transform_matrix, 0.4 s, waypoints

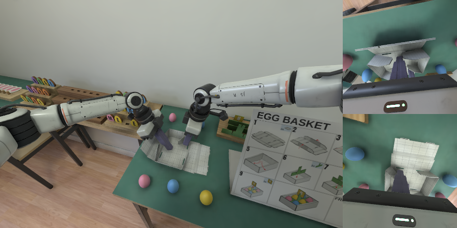R 522 19 34, 3 17 -99, -99 13 -1, 0. L 494 91 19, -6 -51 -86, 99 -12 1, 0. Base. Camera 149 16 506, 75 14 -64, 19 -98 0
right matrix: -0.122 -0.992 0.033 0.522 -0.978 0.126 0.169 0.019 -0.171 -0.012 -0.985 0.034; gripper: 0.000
left matrix: 0.105 0.993 -0.057 0.494 0.850 -0.119 -0.513 0.091 -0.516 0.005 -0.856 0.019; gripper: 0.000
base: 0.000 0.000 0.000

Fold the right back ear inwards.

right matrix: -0.122 -0.992 0.028 0.524 -0.977 0.125 0.173 0.037 -0.175 -0.007 -0.985 0.019
left matrix: 0.102 0.993 -0.061 0.493 0.859 -0.119 -0.498 0.092 -0.502 -0.001 -0.865 -0.002
